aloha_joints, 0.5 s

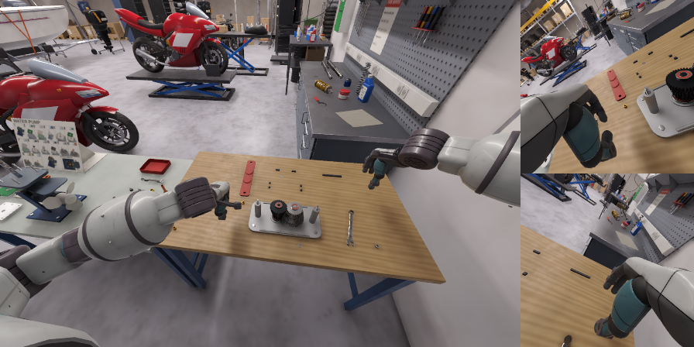R joints 112 68 -111 113 50 -58 70, 692 -365 179, 1 -1 -100, 99 -17 1, 68, tips 21 13 153, 34 102 155, 9 102 154. L joints 42 53 -46 137 22 -91 68, 519 192 110, 1 -1 -100, -99 -13 -1, 10, tips 24 -36 133, 26 -79 135, 9 -54 93. Torso joints 530. Base. Camera 157 10 670, 71 9 -70, 12 -99 0
[0.724, 0.930, -0.804, 2.397, 0.385, -1.595, 1.189, 0.08, 0.024, -0.036, 0.133, 0.026, -0.079, 0.135, 0.009, -0.054, 0.093, 1.948, 1.182, -1.931, 1.970, 0.876, -1.011, 1.220, 0.57, 0.021, 0.013, 0.153, 0.034, 0.102, 0.155, 0.009, 0.102, 0.154, 0.530, 0.000, 0.000, 0.000]

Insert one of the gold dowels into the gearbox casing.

[0.512, 1.245, -0.714, 2.393, 0.398, -1.302, 1.317, 0.08, 0.024, -0.036, 0.133, 0.026, -0.079, 0.136, 0.009, -0.055, 0.093, 1.948, 1.181, -1.932, 1.970, 0.876, -1.012, 1.219, 0.58, 0.021, 0.013, 0.153, 0.034, 0.102, 0.155, 0.009, 0.102, 0.154, 0.530, 0.000, 0.000, 0.000]
